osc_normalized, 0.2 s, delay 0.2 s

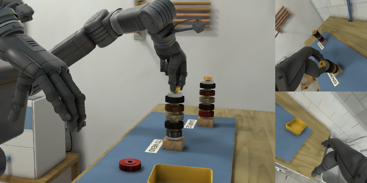R 470 -381 1082, 0 0 -100, 100 0 0, 96, tips 15 -12 123, 21 106 124, 4 106 125, -13 107 122, -28 104 102. L 596 118 1064, 0 0 -100, -17 -98 0, 20, tips 15 -29 124, 24 -63 125, 5 -65 126, -10 -42 56, -22 -41 51. Camera 766 -897 1233, -26 95 -18, 96 27 1

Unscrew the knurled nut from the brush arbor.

[0.000, 0.000, 0.000, 0.000, 0.000, 0.000, -1.00, 0.000, 0.000, 0.000, 0.000, 0.000, 0.000, 0.000, 0.000, 0.000, 0.000, 0.000, 0.000, 0.000, 0.000, 0.000, 0.000, 0.000, 0.000, 0.000, 0.000, 0.000, 0.89, 0.000, 0.000, 0.000, 0.000, 0.000, 0.000, 0.000, 0.000, 0.000, 0.000, 0.000, 0.000, 0.000, 0.000, 0.000]
